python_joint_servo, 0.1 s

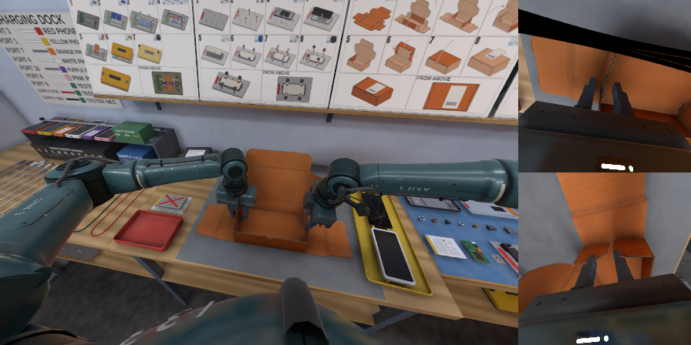R joints 94 33 -110 109 -100 62 -13, 441 -78 68, 16 15 -98, -99 -2 -16, 32. L joints 72 38 -84 104 74 -88 66, 434 138 45, 0 0 -100, 0 -100 0, 30. Torso joints 393. Base. Camera 111 16 511, 75 14 -65, 18 -98 0
right.servo_j([1.646, 0.575, -1.914, 1.904, -1.739, 1.082, -0.226])
right.gripper.move(0.032)
left.servo_j([1.248, 0.659, -1.472, 1.819, 1.295, -1.538, 1.148])
left.gripper.move(0.030)
torso.move(0.393)
base.move(0.000, 0.000, 0.000)

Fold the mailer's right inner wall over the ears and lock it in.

right.servo_j([1.623, 0.565, -1.927, 1.882, -1.730, 1.078, -0.239])
right.gripper.move(0.034)
left.servo_j([1.219, 0.651, -1.485, 1.799, 1.266, -1.510, 1.141])
torso.move(0.392)
